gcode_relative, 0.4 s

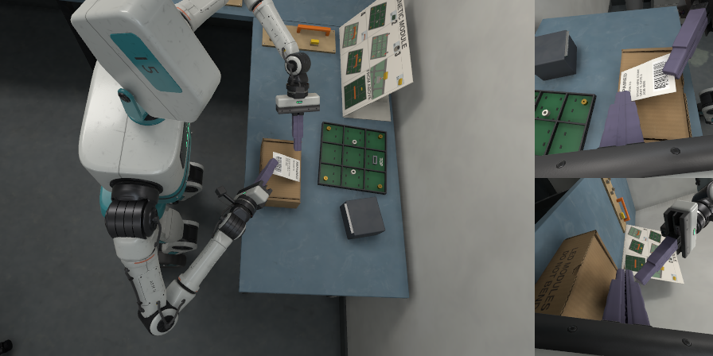R 395 19 138, 45 86 -23, 46 0 89, 0. L 473 80 148, 13 -70 -70, -99 -16 -3, 0. Base. Camera 256 -434 1259, 10 34 -94, 99 3 12

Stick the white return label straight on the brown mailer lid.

T1 G91 G1 X-12.3 Y-0.2 Z-30.5 A0.0 B0.0 C-0.5 S0.0
T2 G91 G1 X-1.3 Y-45.2 Z-22.4 A0.2 B-0.1 C0.0 S0.4
